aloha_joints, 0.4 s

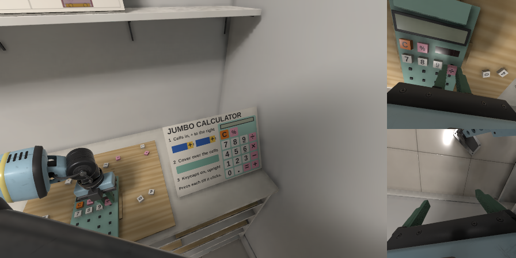R joints -3 28 -50 52 -163 22 -102, 40 -338 445, 1 0 -100, 62 79 0, 110. L joints 53 78 -71 119 -109 71 73, 302 386 858, -6 -5 -100, 52 -86 1, 21. Torso joints 505. Base. Head 12 41. Camera 112 18 1439, 74 16 -66, 21 -98 0
[0.917, 1.359, -1.245, 2.075, -1.894, 1.234, 1.275, 0.19, -0.051, 0.493, -0.879, 0.909, -2.848, 0.388, -1.777, 1.00, 0.505, 0.000, 0.000, 0.000, 0.210, 0.715]

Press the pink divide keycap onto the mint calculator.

[0.907, 1.352, -1.249, 2.067, -1.905, 1.222, 1.291, 0.00, -0.051, 0.493, -0.879, 0.909, -2.848, 0.388, -1.777, 1.00, 0.505, 0.000, 0.000, 0.000, 0.210, 0.715]
